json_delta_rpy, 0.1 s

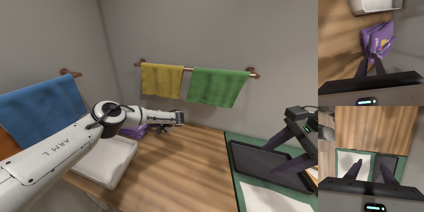R 407 -317 1013, 10 7 -99, 98 -17 9, 69. L 646 161 858, 42 63 -65, 11 67 73, 24. Base. Head 10 35. Camera 157 15 1358, 81 14 -57, 18 -98 0

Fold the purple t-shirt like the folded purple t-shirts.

{"left": {"position": {"x": -1.6, "y": -4.8, "z": 3.1}, "rotation": {"roll": -0.2, "pitch": 2.3, "yaw": -1.4}}}
